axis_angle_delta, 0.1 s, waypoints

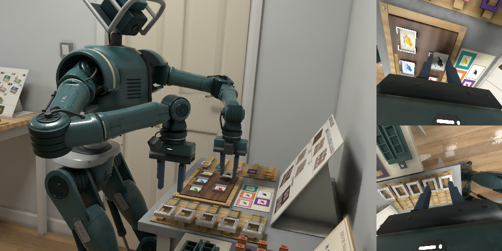R 354 -297 910, 0 -1 -100, -100 -1 0, 43. L 446 50 848, 0 0 -100, 100 0 0, 33. Base. Camera 648 -1158 1282, -28 93 -22, 95 30 6

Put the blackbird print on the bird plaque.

right position: 0.0 0.1 0.0; rotation: 0.64 -0.22 -0.74 0.5
left position: -0.7 -1.2 -0.4; rotation: 0.52 0.54 -0.66 0.9; gripper: 2.8
base: 0.1 0.0 0.0
